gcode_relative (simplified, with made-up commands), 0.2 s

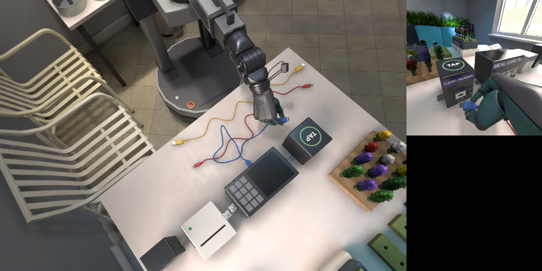R 743 -2 69, 35 43 -83, 78 -63 0, 0, tips 17 33 122, 16 61 122, 7 32 70, -8 29 64, -17 31 56. Base. Camera 953 -325 906, -34 8 -94, 49 87 -10

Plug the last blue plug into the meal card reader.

G91 G1 X-2.6 Y1.2 Z1.6 A0.0 B-0.1 C-7.9 S0.2
